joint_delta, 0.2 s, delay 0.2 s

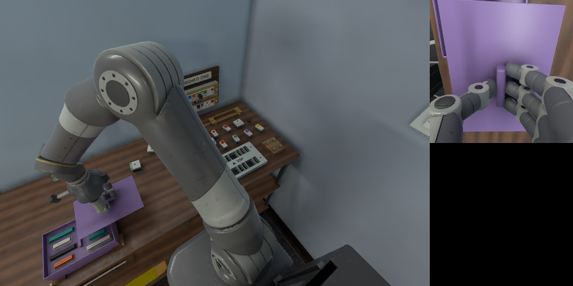R joints -11 31 29 110 -36 52 42, 483 290 148, 2 -1 -100, 100 -5 2, 8, tips 0 -18 176, 30 13 179, 0 14 178, -30 14 178. Torso joints 818. Base. Camera 5 114 843, 54 -36 -76, -55 -83 0

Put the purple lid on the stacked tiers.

R407547504428470539577492t500512495i500492497m500494498r500494498 B500500500
